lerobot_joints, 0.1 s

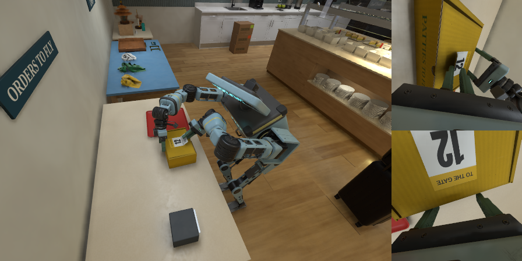R joints 133 11 -93 59 -74 81 47, 645 -23 74, 7 24 -97, -3 97 24, 88. L joints 143 10 -98 118 -123 94 21, 502 -18 112, 78 1 -62, 62 1 78, 14. Torso joints 320. Base. Camera 712 734 893, -25 -69 -68, -95 30 5
{"right_j1.pos": 133.1, "right_j2.pos": 10.7, "right_j3.pos": -93.5, "right_j4.pos": 59.3, "right_j5.pos": -74.1, "right_j6.pos": 80.6, "right_j7.pos": 46.7, "right_grip.pos": 80, "left_j1.pos": 143.1, "left_j2.pos": 9.5, "left_j3.pos": -98.2, "left_j4.pos": 118.4, "left_j5.pos": -123.2, "left_j6.pos": 94.2, "left_j7.pos": 20.6, "left_grip.pos": 13, "t1.pos": 319.7, "forward.pos": 0.0, "left.pos": 0.0, "turn_left.pos": 0.0}

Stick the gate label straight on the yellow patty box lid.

{"right_j1.pos": 133.1, "right_j2.pos": 10.7, "right_j3.pos": -93.5, "right_j4.pos": 59.3, "right_j5.pos": -74.1, "right_j6.pos": 80.6, "right_j7.pos": 46.8, "right_grip.pos": 80, "left_j1.pos": 143.2, "left_j2.pos": 9.5, "left_j3.pos": -98.0, "left_j4.pos": 118.8, "left_j5.pos": -123.1, "left_j6.pos": 94.4, "left_j7.pos": 20.8, "left_grip.pos": 13, "t1.pos": 319.6, "forward.pos": 0.1, "left.pos": 0.2, "turn_left.pos": 0.0}
